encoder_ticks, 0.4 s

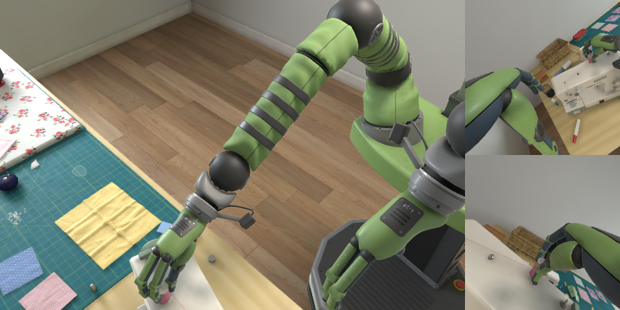R joints -34 54 -35 81 -25 -12 31, 875 -55 323, 46 10 -88, 86 19 47, 25, tips 15 23 147, 23 63 145, 6 64 144. L joints -18 14 -2 93 -37 45 30, 653 192 503, 0 0 -100, -100 0 0, 118, tips 15 27 141, 23 -110 144, 6 -110 144. Torso joints 528. Camera 973 336 1041, -39 -59 -70, -82 58 -3
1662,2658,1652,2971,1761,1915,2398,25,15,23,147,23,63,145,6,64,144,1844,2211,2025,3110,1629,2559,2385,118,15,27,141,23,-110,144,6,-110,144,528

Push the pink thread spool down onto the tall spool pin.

1665,2650,1661,2966,1755,1927,2398,32,15,19,147,23,67,145,6,68,144,1844,2212,2025,3109,1630,2559,2385,118,15,27,141,23,-110,144,6,-110,144,528
